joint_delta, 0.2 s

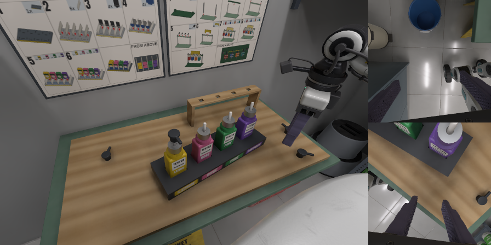R joints 119 107 -104 118 -90 107 -10, 272 -500 141, 0 1 -100, 37 -93 -1, 52. L joints 126 102 -122 143 -92 97 -137, 250 360 98, 0 0 -100, 0 -100 0, 128. Torso joints 391. Base. Head -32 42. Camera 141 -45 507, 63 -40 -67, -53 -85 0

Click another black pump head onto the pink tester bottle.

R407543547455472450343500 L501499502500503502501500 T499 B500500500
